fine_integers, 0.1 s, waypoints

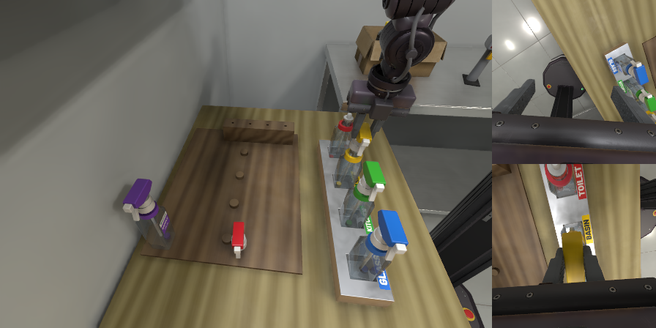R 214 -392 210, -10 -6 -99, -49 87 0, 24. L 440 -50 385, 0 0 -100, 0 -100 0, 110. Base. Camera 723 -284 562, -52 -49 -70, -67 74 -2
21413,-39182,21036,7618,-29318,490,2422,44019,-4957,38542,-31403,4,23,11000,0,0,0

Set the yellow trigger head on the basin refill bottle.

21417,-39275,20482,7603,-29269,504,0,44100,-5072,38517,-31401,4,23,11000,11,7,-1
